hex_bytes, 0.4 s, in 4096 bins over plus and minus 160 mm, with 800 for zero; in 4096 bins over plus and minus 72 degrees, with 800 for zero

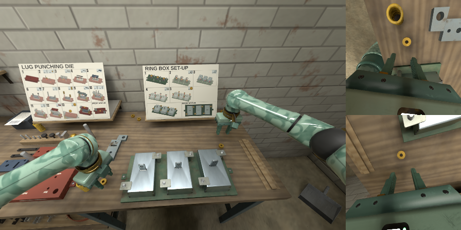R 268 484 420, 0 100 0, -100 0 -5, 41. L -270 502 187, -1 100 -2, 29 2 96, 41. Base. Camera 571, 0 65 76, 100 0 0

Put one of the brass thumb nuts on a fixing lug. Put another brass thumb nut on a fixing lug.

7FD80889580180A80BA00800800800800800800A09800800800
